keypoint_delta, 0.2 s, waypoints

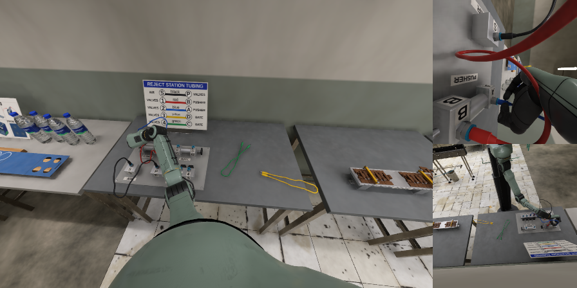R -481 657 619, -37 63 69, -89 -2 -46, 2, tips 21 40 129, 24 69 132, 8 54 75, -14 52 67. Base. Head -15 48. Camera 737, 0 74 67, 100 0 0

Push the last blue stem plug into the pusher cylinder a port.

R499474502520522489498521478t501490500i499510499m500498508r500499506 B500500500
